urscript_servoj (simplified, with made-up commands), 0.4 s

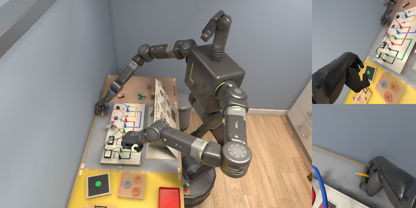R joints 57 49 -91 70 53 -13 75, 575 -289 5, 14 50 -85, 95 -30 -2, 0, tips 17 35 106, 19 57 108, 7 44 66, -10 41 59, -21 40 53. L joints 99 59 -104 112 75 -42 8, 487 195 250, 19 8 -98, -65 76 -6, 9, tips 18 -30 106, 18 -64 108, 6 -44 74, -10 -40 66, -21 -39 59. Torso joints 375. Base. Camera 599 761 1118, -26 -66 -70, -94 33 4
right: servoj([0.9892, 0.8530, -1.5860, 1.2203, 0.9171, -0.2331, 1.3073])
right: rq_move(254)
right: set_thumb([0.017, 0.035, 0.106])
right: set_index([0.019, 0.057, 0.108])
right: set_middle([0.007, 0.044, 0.066])
right: set_ring([-0.010, 0.041, 0.059])
right: set_little([-0.021, 0.040, 0.053])
left: servoj([1.7240, 1.0330, -1.8197, 1.9610, 1.3133, -0.7387, 0.1345])
left: rq_move(231)
left: set_thumb([0.018, -0.030, 0.106])
left: set_index([0.018, -0.064, 0.108])
left: set_middle([0.006, -0.044, 0.074])
left: set_ring([-0.010, -0.040, 0.066])
left: set_little([-0.021, -0.039, 0.059])
set_torso([0.375])
set_base([0.000, 0.000, 0.0000])

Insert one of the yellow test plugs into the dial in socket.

right: servoj([1.1267, 1.0167, -1.6576, 1.4478, 1.0944, -0.4778, 1.2123])
right: set_thumb([0.018, 0.040, 0.103])
right: set_index([0.020, 0.051, 0.105])
right: set_middle([0.007, 0.044, 0.063])
right: set_ring([-0.010, 0.041, 0.057])
right: set_little([-0.021, 0.040, 0.052])
left: servoj([1.7245, 1.0340, -1.8196, 1.9628, 1.3122, -0.7390, 0.1355])
left: rq_move(230)
left: set_thumb([0.018, -0.029, 0.106])
left: set_index([0.017, -0.064, 0.108])
left: set_middle([0.006, -0.044, 0.075])
left: set_little([-0.021, -0.039, 0.060])
set_base([0.000, 0.000, -0.0003])
